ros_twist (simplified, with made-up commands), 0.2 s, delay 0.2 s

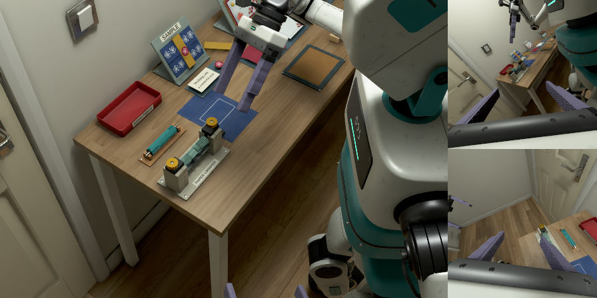R 381 -161 1138, 41 53 -74, 47 -82 -33, 98. L 317 251 1059, 23 -90 -37, -95 -12 -30, 128. Base. Camera 384 616 1956, 1 -61 -79, -100 -2 0

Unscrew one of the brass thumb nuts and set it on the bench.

right_twist: {linear: {x: 0.027, y: -0.071, z: -0.134}, angular: {x: 0.10, y: 0.99, z: -1.40}}
right_gripper: {position: 0.081}
left_twist: {linear: {x: 0.000, y: 0.000, z: 0.000}, angular: {x: 0.00, y: 0.00, z: 0.00}}
left_gripper: {position: 0.128}
cmd_vel: {linear: {x: 0.000, y: 0.000}, angular: {z: 0.00}}
